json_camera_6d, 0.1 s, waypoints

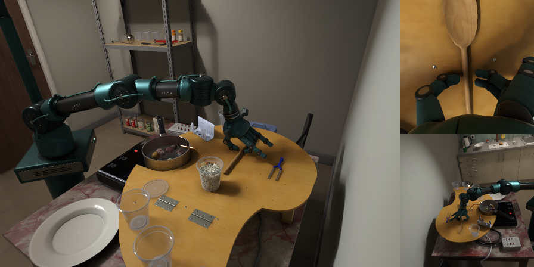R 166 66 933, 32 84 44, 80 2 -61, 28, tips 0 -24 128, 35 103 129, 12 22 131, -12 22 131, -35 103 129. Camera 634, -5 -88 -48
{"arm": {"position": [0.166, 0.066, 0.933], "rotation": [0.514, -0.547, 0.661, 0.795, 0.015, -0.606], "gripper": 0.028, "thumb": [0.000, -0.024, 0.128], "index": [0.035, 0.103, 0.129], "middle": [0.012, 0.022, 0.131], "ring": [-0.012, 0.022, 0.131], "little": [-0.035, 0.103, 0.129]}}

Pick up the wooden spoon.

{"arm": {"position": [0.166, 0.067, 0.933], "rotation": [0.510, -0.548, 0.663, 0.796, 0.008, -0.605], "gripper": 0.028, "thumb": [0.000, -0.025, 0.129], "index": [0.035, 0.103, 0.129], "middle": [0.012, 0.023, 0.131], "ring": [-0.012, 0.023, 0.131], "little": [-0.035, 0.103, 0.129]}}
